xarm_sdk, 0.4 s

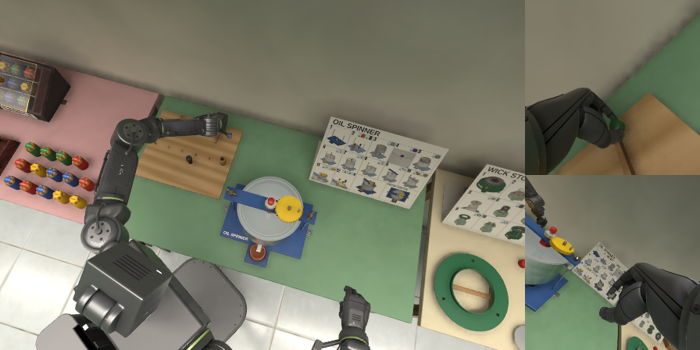R 423 -331 1148, 29 17 -94, 81 47 34, 15, tips 12 20 104, 13 59 106, 5 37 62, -8 34 55, -18 33 50. L 623 414 834, 0 1 -100, -87 -49 -1, 8, tips 13 -24 104, 13 -53 105, 5 -37 57, -8 -33 51, -17 -33 47. Base. Camera 241 -163 2055, 27 24 -93, 72 -69 3
right.set_servo_cartesian([423.0, -330.5, 1148.3, 160.2, -0.2, 120.0])
right.set_gripper_position(157)
right.move_thumb(12.1, 20.0, 104.4)
right.move_index(12.7, 58.6, 105.5)
right.move_middle(5.3, 36.5, 62.2)
right.move_ring(-8.2, 34.2, 55.0)
right.move_little(-18.3, 33.3, 49.9)
left.set_servo_cartesian([623.3, 413.7, 834.0, -179.7, 0.4, -60.3])
left.set_gripper_position(84)
left.move_thumb(12.6, -24.4, 104.1)
left.move_index(12.9, -52.7, 105.3)
left.move_middle(5.5, -37.2, 56.8)
left.move_ring(-8.2, -33.3, 51.5)
left.move_little(-17.4, -33.0, 46.5)
base.move(0.0, 0.0, 0.0)

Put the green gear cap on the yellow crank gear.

right.set_servo_cartesian([422.7, -330.4, 1148.4, 160.1, -0.2, 120.0])
right.move_thumb(12.2, 20.1, 104.5)
right.move_index(13.4, 58.7, 105.5)
right.move_middle(5.2, 36.6, 61.7)
right.move_ring(-8.2, 34.2, 55.1)
right.move_little(-18.0, 33.3, 49.3)
left.set_servo_cartesian([613.7, 373.2, 907.4, -179.7, 0.2, -66.4])
left.set_gripper_position(0)
left.move_thumb(14.6, -37.4, 100.1)
left.move_index(14.7, -40.6, 101.4)
left.move_middle(5.5, -37.3, 53.5)
left.move_ring(-8.2, -33.2, 48.8)
left.move_little(-17.5, -33.0, 44.9)
base.move(0.2, 0.0, 0.0)
